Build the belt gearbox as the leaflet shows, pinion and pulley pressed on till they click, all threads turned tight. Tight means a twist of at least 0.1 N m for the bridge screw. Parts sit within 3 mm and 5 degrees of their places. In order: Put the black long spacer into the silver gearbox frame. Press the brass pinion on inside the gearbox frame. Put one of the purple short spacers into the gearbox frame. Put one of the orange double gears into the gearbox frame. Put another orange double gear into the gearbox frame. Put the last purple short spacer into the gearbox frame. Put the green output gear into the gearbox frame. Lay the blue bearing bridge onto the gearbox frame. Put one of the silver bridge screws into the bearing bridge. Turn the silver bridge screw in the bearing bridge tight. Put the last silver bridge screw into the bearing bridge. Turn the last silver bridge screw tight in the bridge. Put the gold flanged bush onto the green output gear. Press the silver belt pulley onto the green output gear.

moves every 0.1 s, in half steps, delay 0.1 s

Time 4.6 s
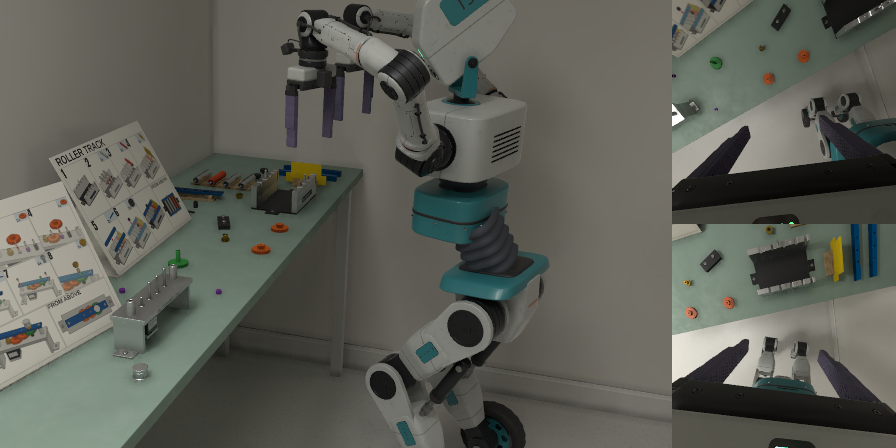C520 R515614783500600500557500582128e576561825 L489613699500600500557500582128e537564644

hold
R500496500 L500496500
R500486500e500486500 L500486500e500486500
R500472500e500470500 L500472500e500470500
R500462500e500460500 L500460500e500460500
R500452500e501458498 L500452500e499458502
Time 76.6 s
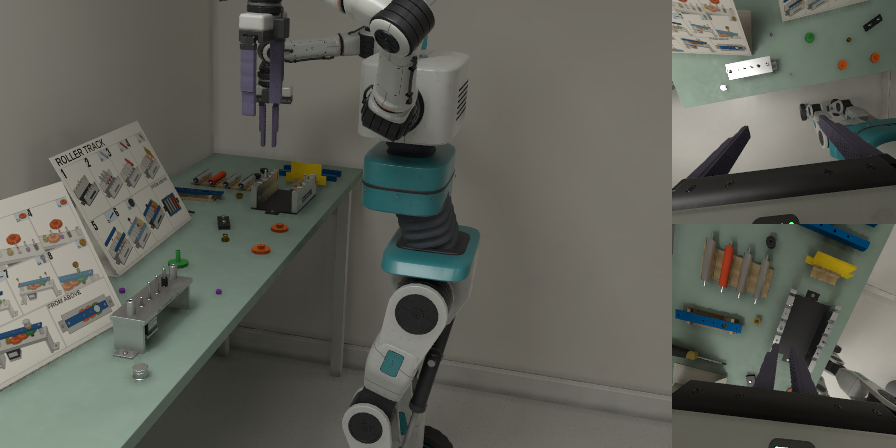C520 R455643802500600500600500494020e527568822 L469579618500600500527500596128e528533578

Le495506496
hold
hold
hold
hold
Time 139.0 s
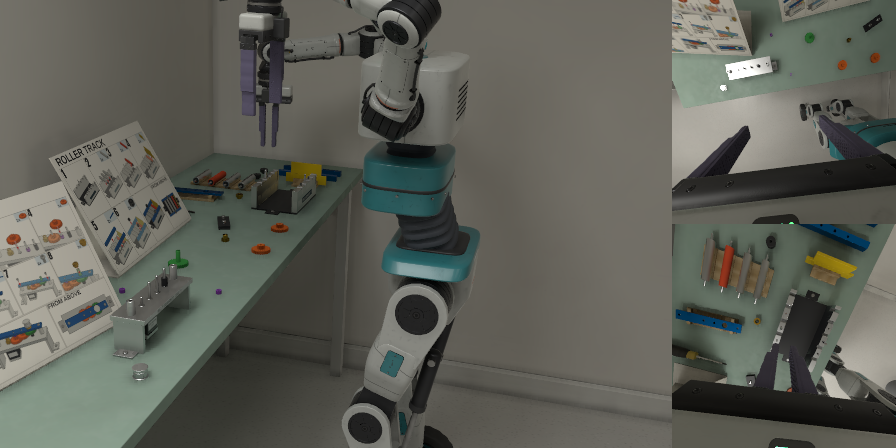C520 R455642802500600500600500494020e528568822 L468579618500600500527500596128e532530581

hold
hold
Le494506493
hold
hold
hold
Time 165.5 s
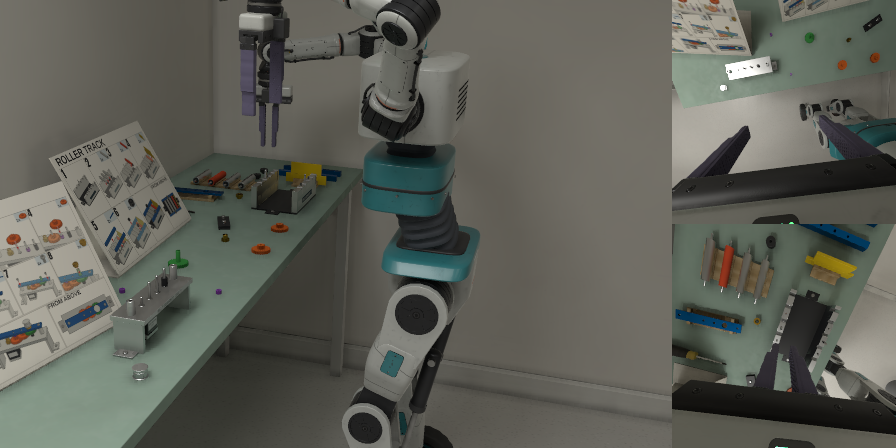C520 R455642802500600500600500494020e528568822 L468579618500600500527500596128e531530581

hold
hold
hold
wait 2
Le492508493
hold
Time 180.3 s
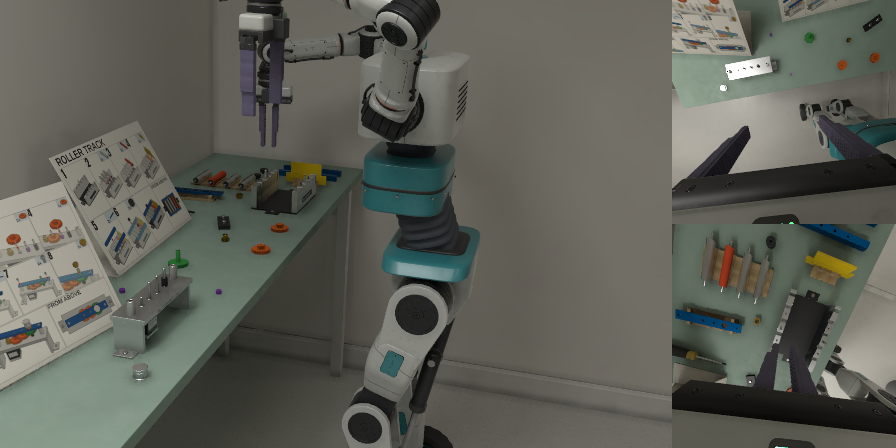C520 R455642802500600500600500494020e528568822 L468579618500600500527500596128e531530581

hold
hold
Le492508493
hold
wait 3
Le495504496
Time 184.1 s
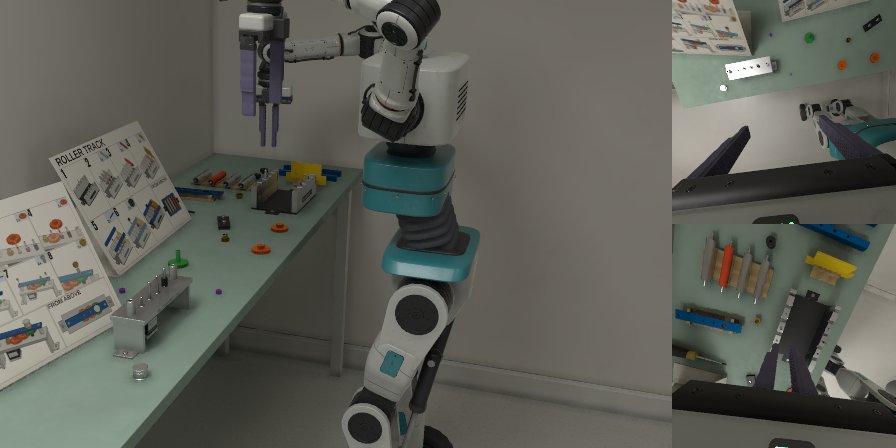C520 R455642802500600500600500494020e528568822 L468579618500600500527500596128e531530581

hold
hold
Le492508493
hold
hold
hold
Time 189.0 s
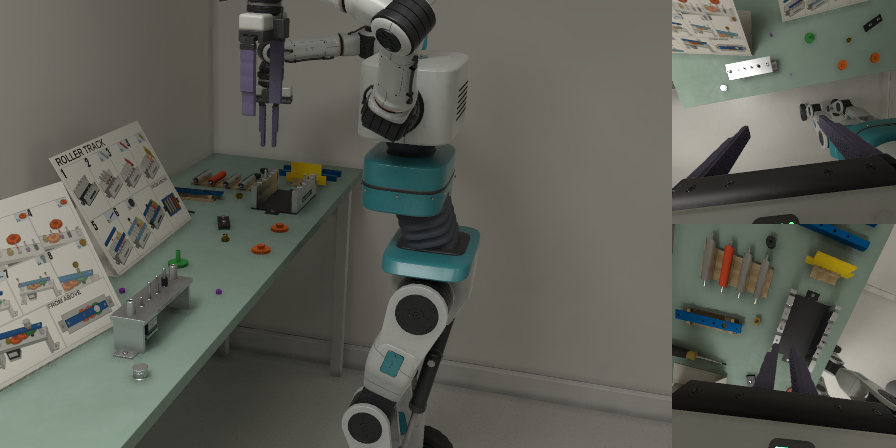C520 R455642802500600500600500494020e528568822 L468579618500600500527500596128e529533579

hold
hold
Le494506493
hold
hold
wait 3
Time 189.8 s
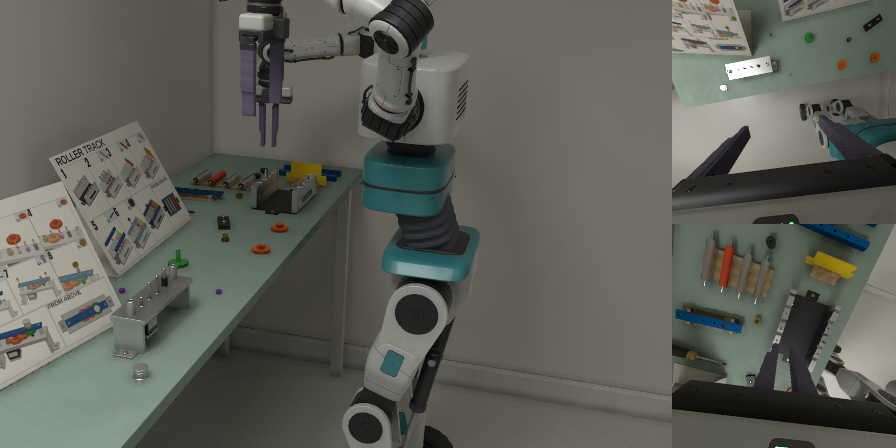C520 R455642802500600500600500494020e527568822 L469579618500600500527500596128e528533578

Le495506496
hold
hold
hold
hold
Le513486511
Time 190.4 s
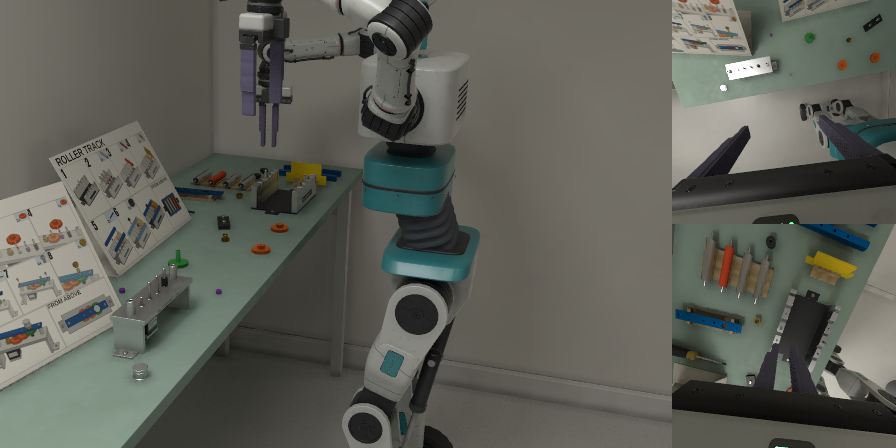C520 R455642802500600500600500494020e527568822 L469579618500600500527500596128e528534577

Le525472525
Le525472525
hold
hold
hold
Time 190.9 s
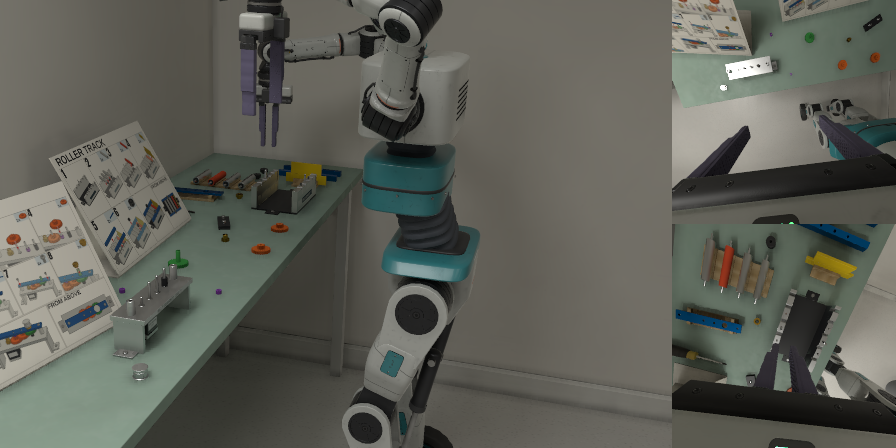C520 R455642802500600500600500494020e528568822 L469578618500600500527500596128e532529581

hold
hold
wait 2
Le492508493
hold
hold
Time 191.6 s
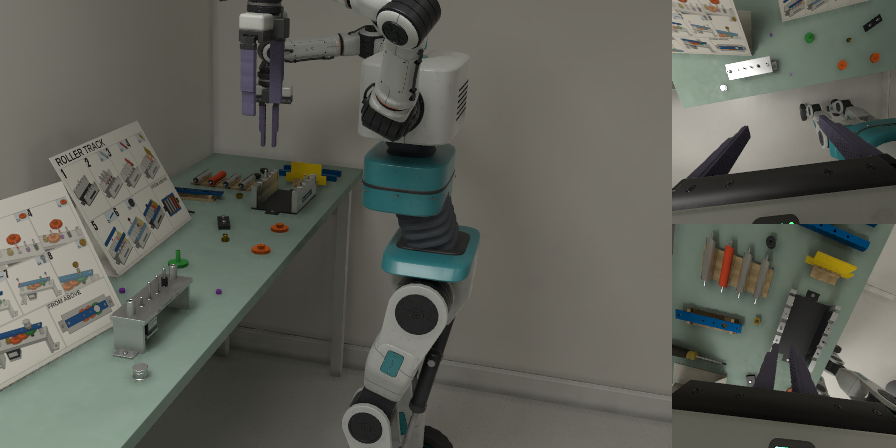C520 R455642802500600500600500494020e527568822 L468579618500600500527500596128e531530581

hold
hold
hold
Le496506494
hold
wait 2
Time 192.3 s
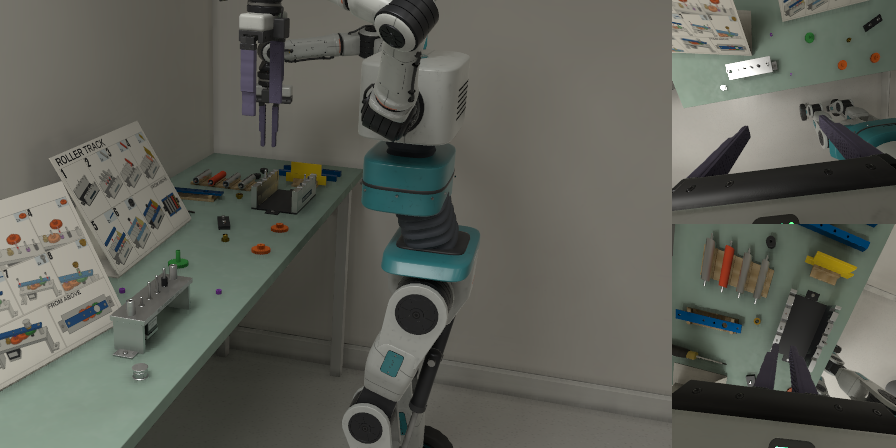C520 R455642802500600500600500494020e527568822 L469579617500600500527500596128e530531580

Le494508493
hold
hold
hold
hold
Le493506495
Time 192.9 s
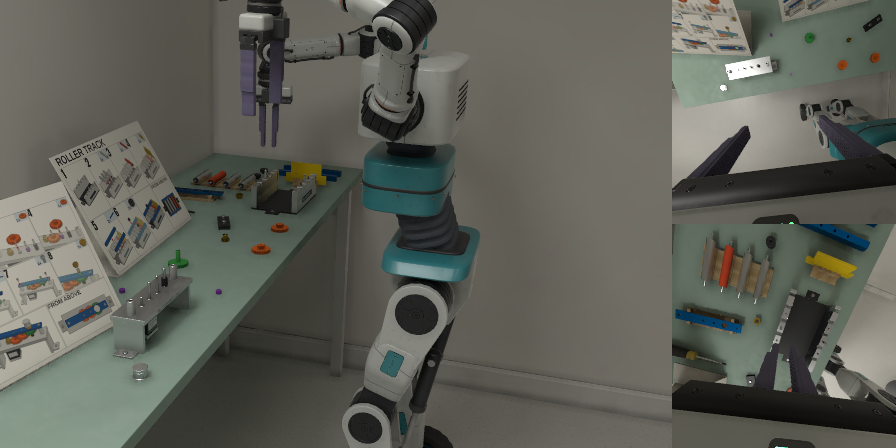C520 R455642802500600500600500494020e527568822 L469579618500600500527500596128e530532579

hold
hold
hold
Le495506496
hold
hold
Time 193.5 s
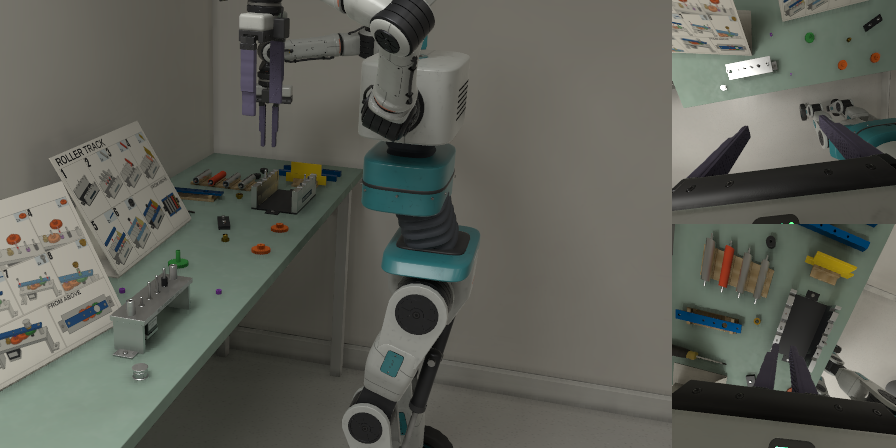C520 R455642802500600500600500494020e528568822 L469579618500600500527500596128e528533578

Le495504496
hold
hold
hold
hold
hold
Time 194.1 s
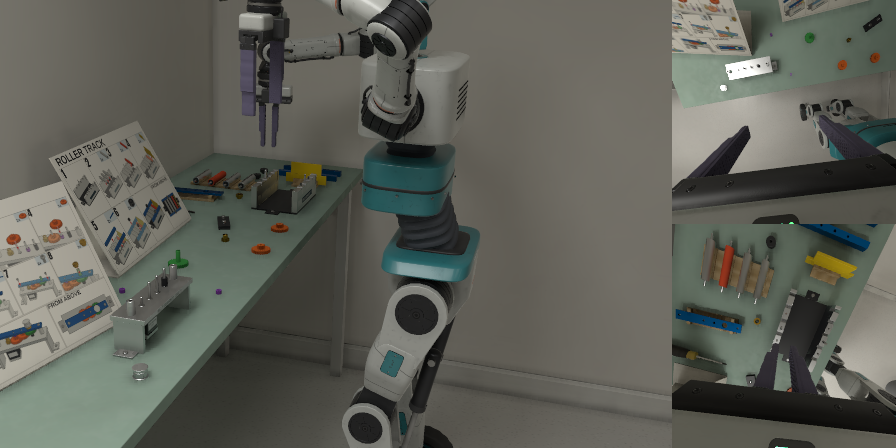C520 R455642802500600500600500494020e527568822 L468579618500600500527500596128e528534577

Le513486511
Le525472525
Le525472525
hold
hold
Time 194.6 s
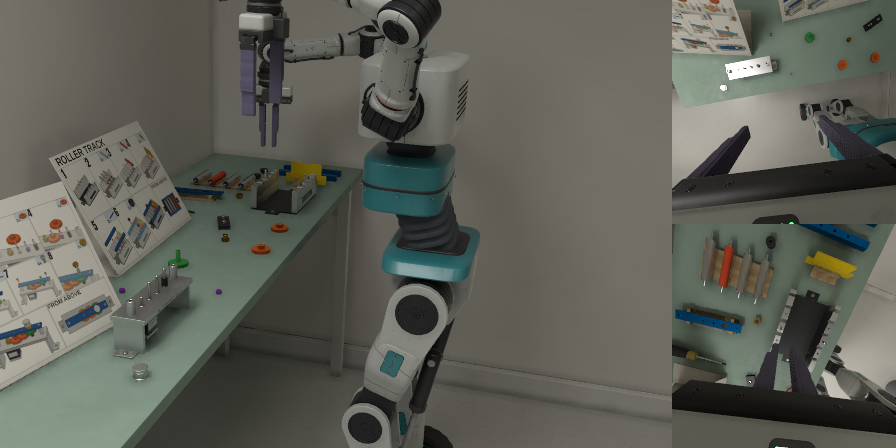C520 R455642802500600500600500494020e528568822 L469578618500600500527500596128e531530581

hold
hold
hold
Le494506493
hold
hold
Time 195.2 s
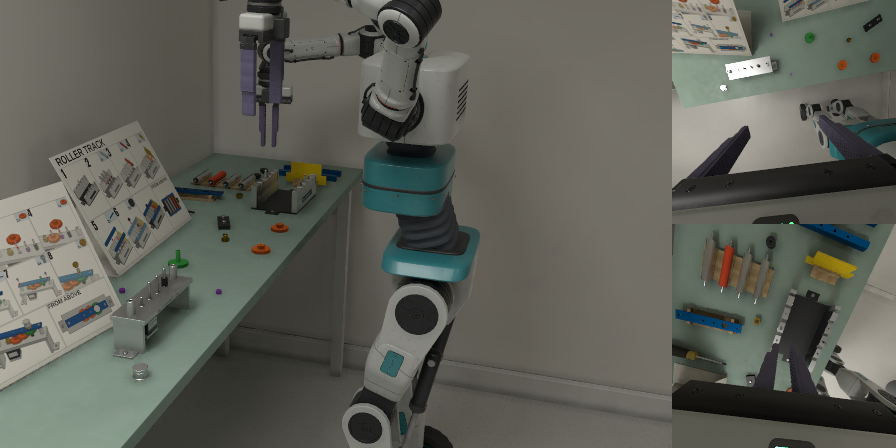C520 R455642802500600500600500494020e527568822 L468578618500600500527500596128e531530581

hold
hold
hold
Le493508495
hold
hold
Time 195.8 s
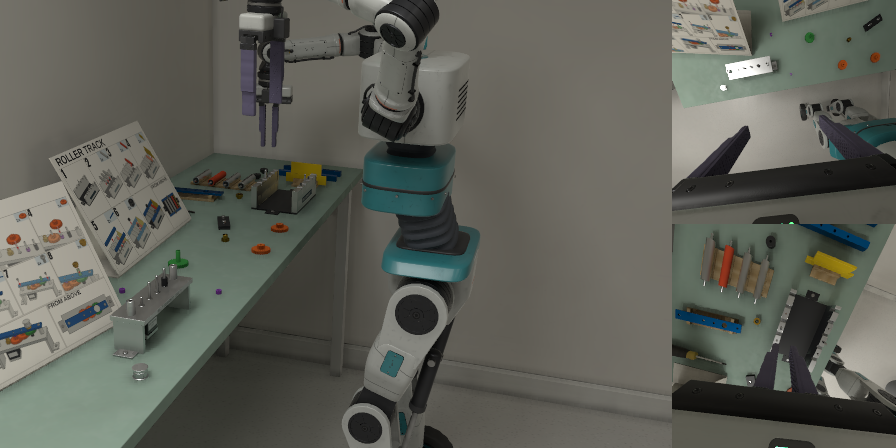C520 R455643802500600500600500494020e527568822 L469579618500600500527500596128e531531580

hold
hold
Le496504494
hold
Le494508493
hold
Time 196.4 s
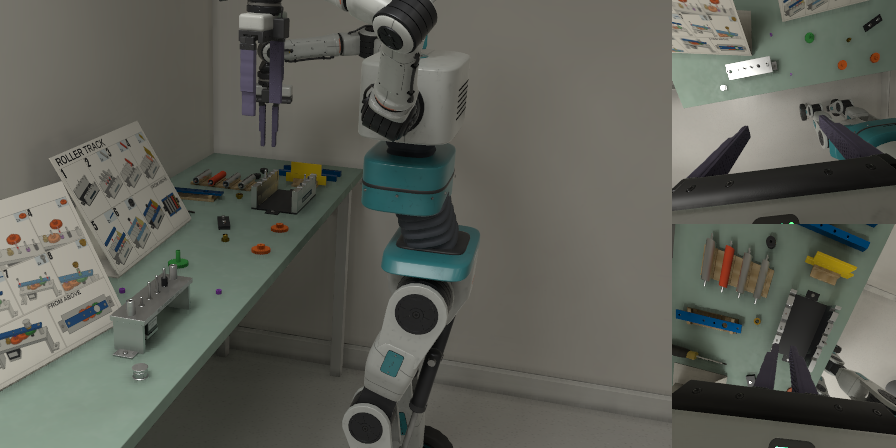C520 R455642802500600500600500494020e527568822 L468579617500600500527500596128e530532579

hold
hold
hold
Le495504496
hold
hold
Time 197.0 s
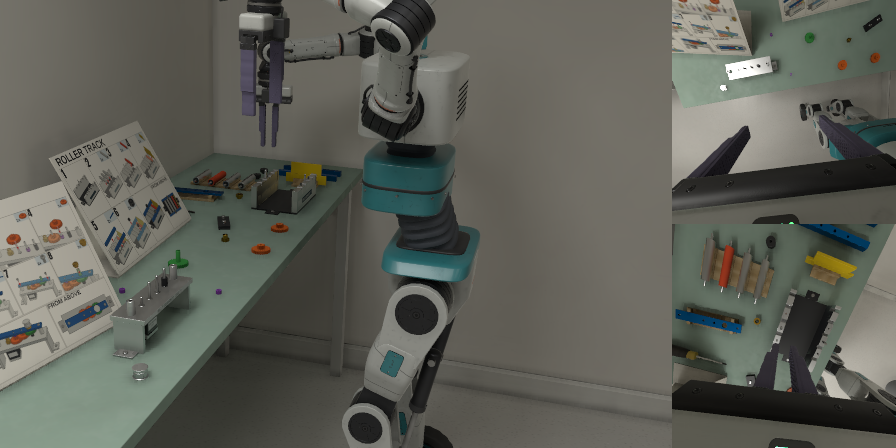C520 R455642802500600500600500494020e527568822 L469578618500600500527500596128e529533578

hold
hold
hold
Le493508495
hold
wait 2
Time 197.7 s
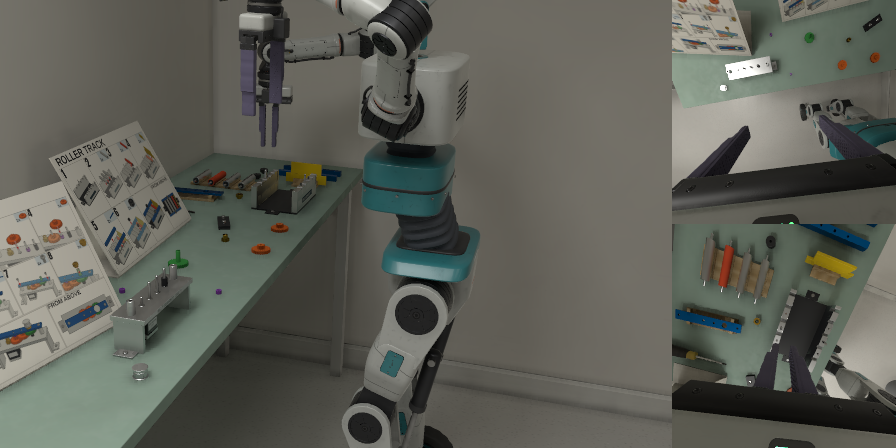C520 R455643802500600500600500494020e528568822 L468579618500600500527500596128e528534577

hold
hold
Le509488510
Le522474521
Le525472525
hold
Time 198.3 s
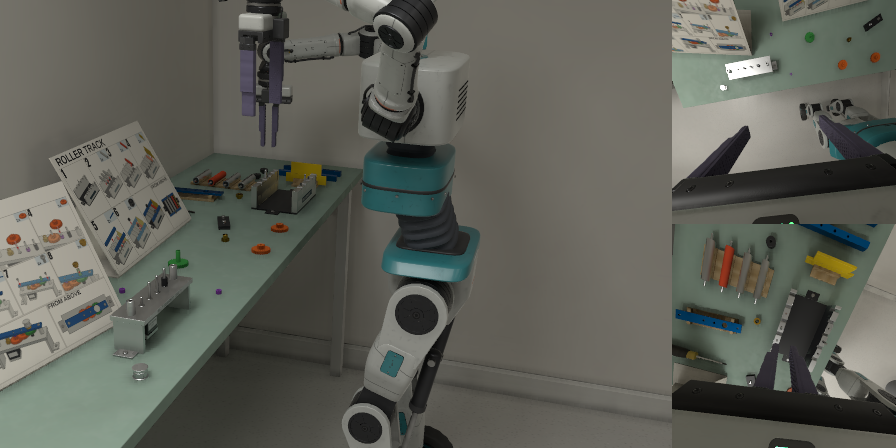C520 R455642802500600500600500494020e527568822 L469579618500600500527500596128e530531580

hold
hold
hold
hold
Le496506494
hold
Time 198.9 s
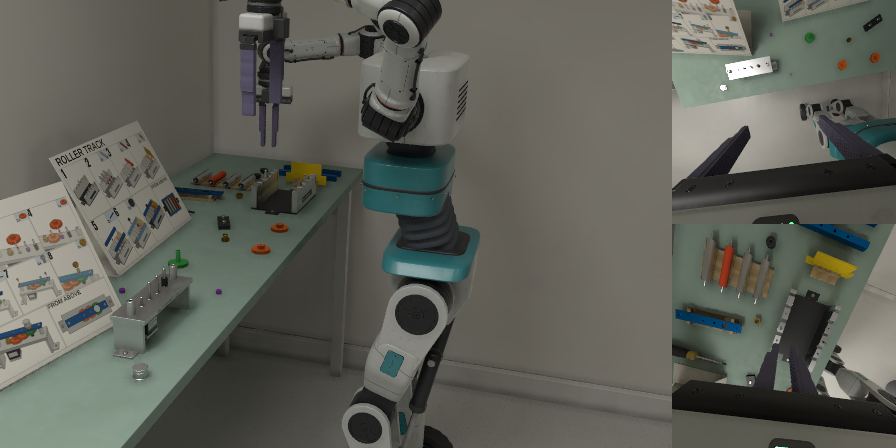C520 R455642802500600500600500494020e527568822 L469579618500600500527500596128e532530581

hold
hold
hold
hold
Le492508493
hold
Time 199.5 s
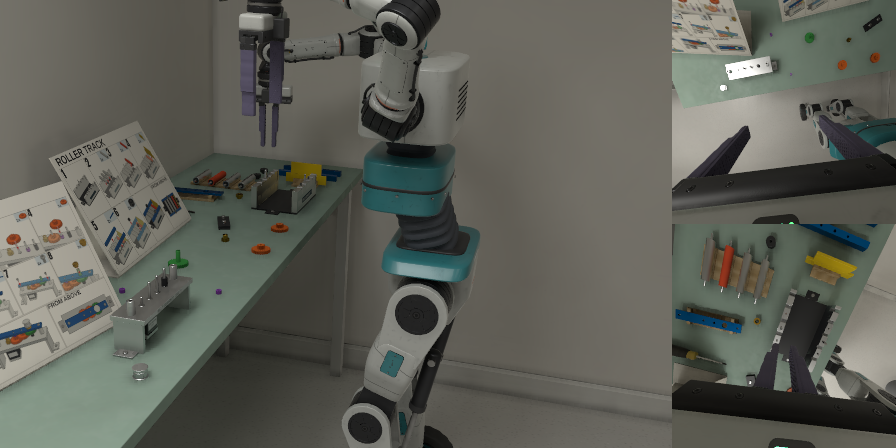C520 R455642802500600500600500494020e528568822 L469579618500600500527500596128e531530581

hold
hold
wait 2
Le492508493
hold
hold
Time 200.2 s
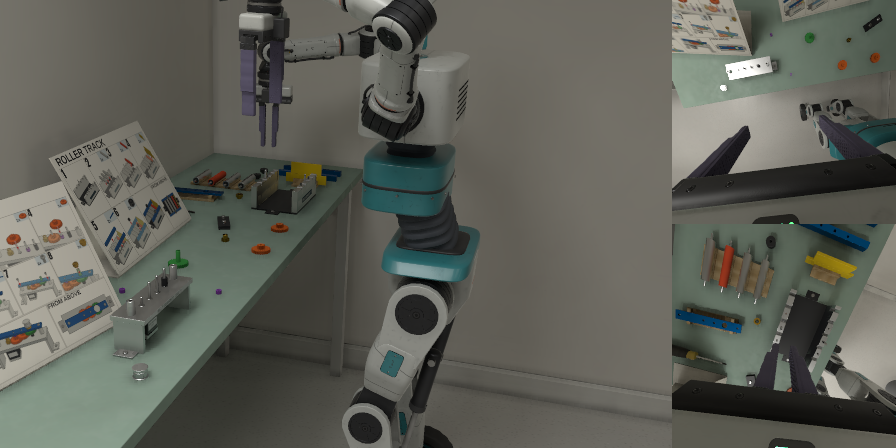C520 R455642802500600500600500494020e527568822 L468578618500600500527500596128e530532579

hold
hold
hold
Le493508495
hold
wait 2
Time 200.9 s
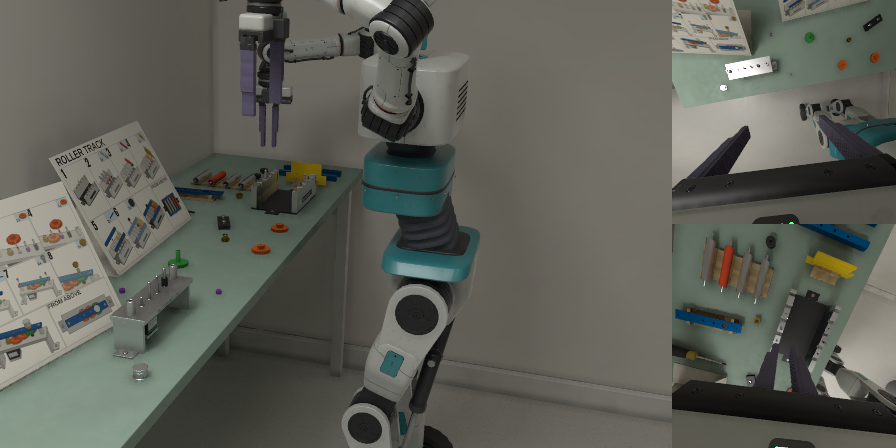C520 R455642802500600500600500494020e528568822 L468579617500600500527500596128e528534578

hold
hold
Le495504496
hold
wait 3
Le508490507
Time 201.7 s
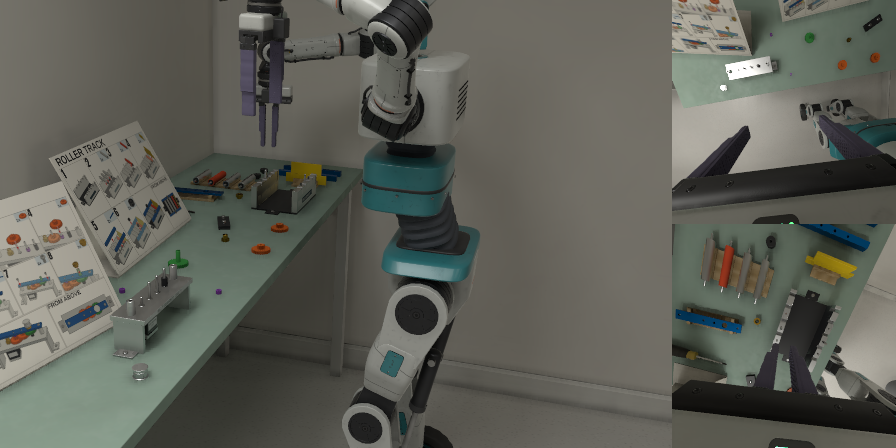C520 R455642802500600500600500494020e527568822 L468579618500600500527500596128e528534577

Le521476519
Le525472525
hold
hold
hold
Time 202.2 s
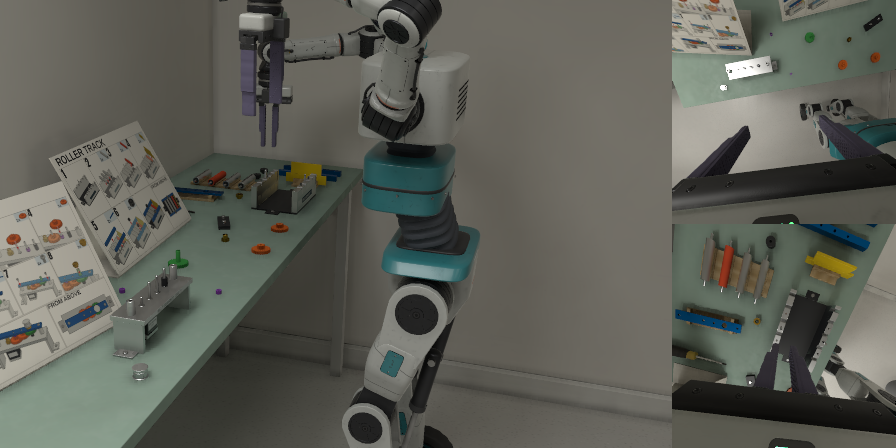C520 R455643802500600500600500494020e527568822 L469579618500600500527500596128e532530581

hold
hold
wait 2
Le495506496
hold
hold
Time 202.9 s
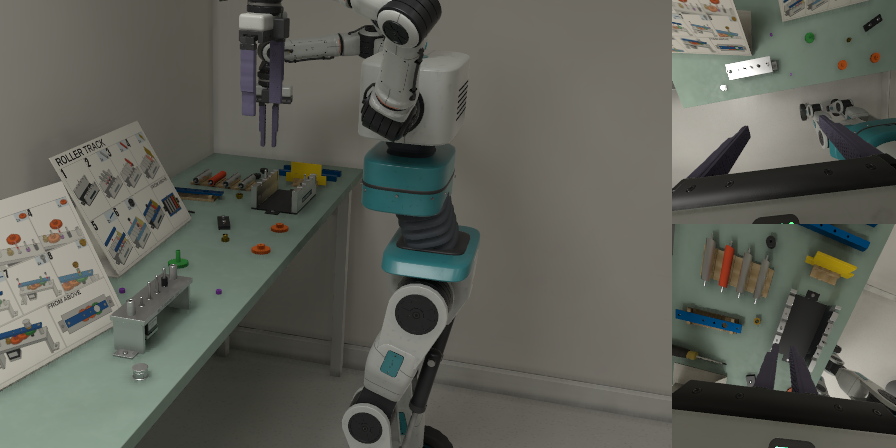C520 R455642802500600500600500494020e528568822 L469579618500600500527500596128e531530581

hold
hold
hold
Le492506493
hold
hold
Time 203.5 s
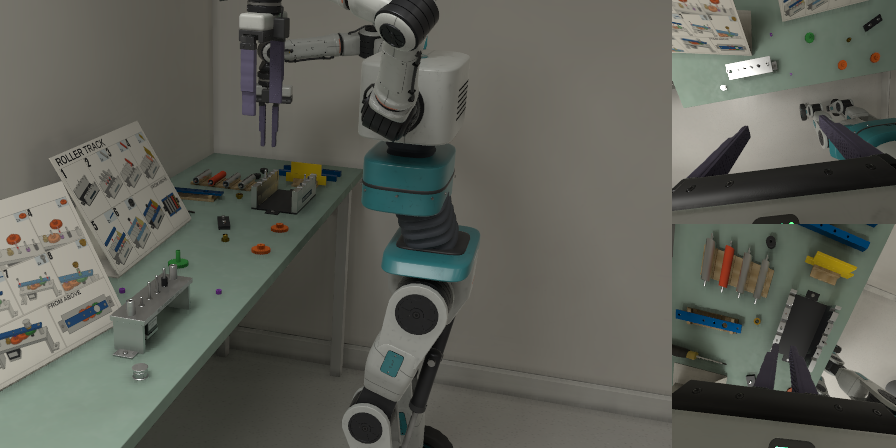C520 R455642802500600500600500494020e528568822 L469578618500600500527500596128e531531580

hold
hold
hold
Le494508493
hold
hold
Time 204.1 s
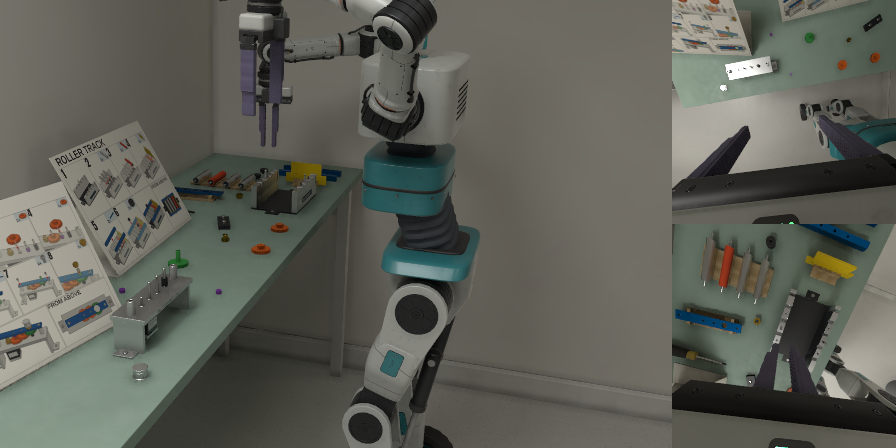C520 R455642802500600500600500494020e527568822 L468579618500600500527500596128e530532579

hold
hold
Le495506496
hold
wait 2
Le495504496
